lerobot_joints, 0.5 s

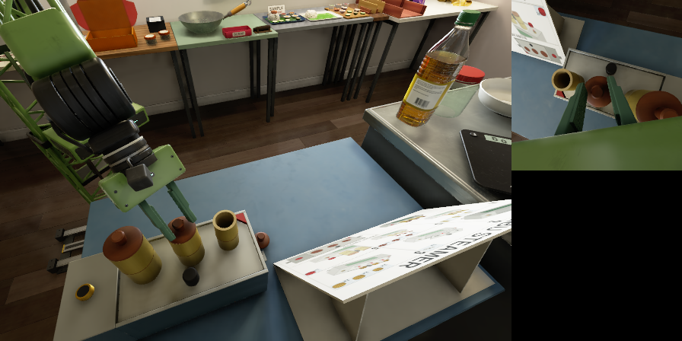R joints 15 29 102 13 16 -18, 919 -214 1140, 54 -8 -84, -15 -99 0, 35. Torso joints 652. Base. Camera 1141 -322 1508, -37 58 -72, 85 53 -1
{"j1.pos": 14.9, "j2.pos": 29.2, "j3.pos": 102.2, "j4.pos": 12.9, "j5.pos": 15.8, "j6.pos": -17.9, "grip.pos": 33, "t1.pos": 651.9, "forward.pos": 0.0, "left.pos": 0.0, "turn_left.pos": 0.0}

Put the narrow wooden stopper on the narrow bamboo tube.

{"j1.pos": 15.1, "j2.pos": 25.7, "j3.pos": 100.9, "j4.pos": 10.2, "j5.pos": 20.6, "j6.pos": -15.2, "grip.pos": 33, "t1.pos": 652.1, "forward.pos": 0.0, "left.pos": 0.0, "turn_left.pos": 0.0}
